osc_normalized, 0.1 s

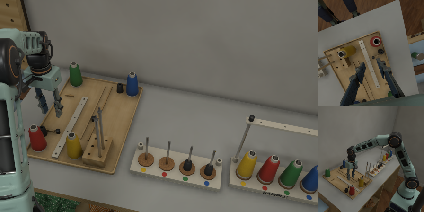R 512 171 156, -1 -1 -100, 7 100 -1, 43. Base. Camera -209 -309 1028, 69 10 -72, 20 -98 6

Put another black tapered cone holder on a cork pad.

[-0.008, 0.091, -0.090, 0.000, 0.000, 0.000, 0.38, 0.000, 0.000, 0.000]
